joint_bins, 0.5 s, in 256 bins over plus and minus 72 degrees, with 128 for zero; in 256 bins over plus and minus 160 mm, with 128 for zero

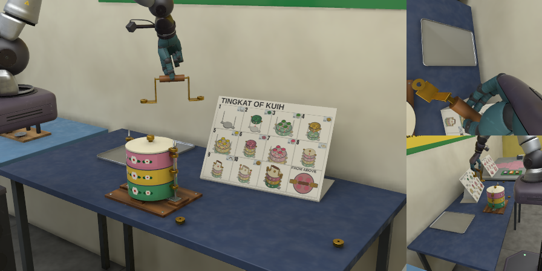R joints 32 25 1 98 28 45 -101, 498 -212 365, -2 -33 -95, 68 69 -25, 17, tips 15 30 124, 24 61 126, 6 62 125, -10 42 56, -22 42 51. Torso joints 835. Base. Camera -694 -1255 659, 76 58 -30, 61 -79 -1

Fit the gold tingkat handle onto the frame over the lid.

121 111 109 159 120 101 177 6 128 128 128 128 128 128 128 128 128 128 128 128 128 128 128 128 128 128 128
